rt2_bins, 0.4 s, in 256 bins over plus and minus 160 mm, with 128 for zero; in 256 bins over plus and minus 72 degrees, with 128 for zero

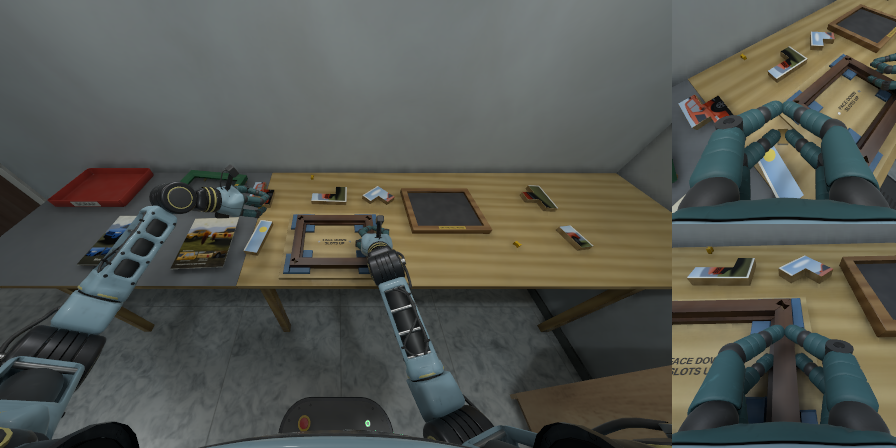R 581 -111 46, 86 -1 -51, -1 -100 0, 0, tips 19 -7 130, 19 8 130, -19 19 131, -19 -18 131. L 613 216 152, 58 -57 -58, -70 -71 0, 0, tips 19 5 130, 19 -8 131, -19 -11 131, -19 9 131. Base. Head 0 48. Camera 131 2 592, 67 0 -74, 0 -100 0

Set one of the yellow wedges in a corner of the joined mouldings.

0 129 128 128 128 128 128 176 128 119 128 128 137 129 128 133 129 128 121 129 128 128 128 128 128 128 255 128 128 128 128 128 128 128 128 128 128 128 128 128 128 128 128 128
